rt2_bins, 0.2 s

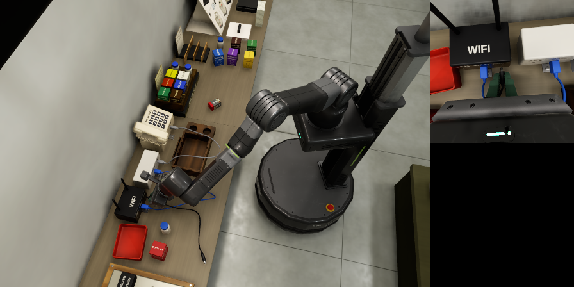R 801 296 39, 47 -17 -87, -33 -94 0, 11. Base. Camera 627 832 1253, -6 -52 -85, -99 11 0

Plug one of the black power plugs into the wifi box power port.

0 130 128 128 128 128 128 242 128 128 128
